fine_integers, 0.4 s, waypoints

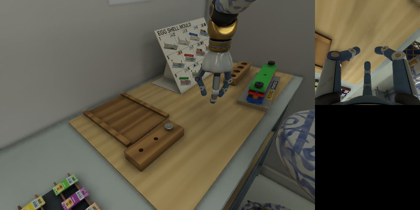R 435 64 122, 0 0 -100, -100 -5 0, 42, tips 0 -29 147, 25 14 147, -25 14 146. Base. Camera 203 545 425, 60 -58 -55, -72 -69 -5
43489,6373,12156,22777,-21595,28,4160,0,-2904,14654,2484,1414,14697,-2502,1423,14636,0,0,0

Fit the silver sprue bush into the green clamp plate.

46308,13484,11011,26863,-16237,41,4179,0,-2890,14653,2488,1429,14692,-2434,1430,14629,-3,9,0
